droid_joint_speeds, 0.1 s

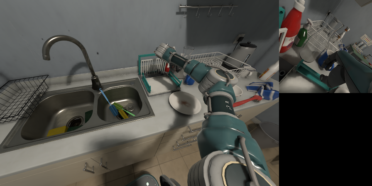R joints 87 57 -81 68 36 -108 98, 577 -547 976, -4 -22 -97, -13 -97 23, 18, tips 15 31 124, 23 63 125, 6 64 125, -10 41 61, -22 41 56. Torso joints 625. Base. Head -25 44. Camera 128 -40 1350, 65 -30 -70, -42 -91 0

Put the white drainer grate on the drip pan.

[0.06, 0.11, 0.00, 0.32, -0.11, 0.35, -0.39, 0.81, 0.000, 0.000, 0.000, 0.000, 0.000, 0.000, 0.000, 0.000, 0.000, 0.000, 0.000, 0.000, -0.008, 0.010, -0.007, 0.001, 0.000, 0.000, 0.00, 0.00, 0.00]
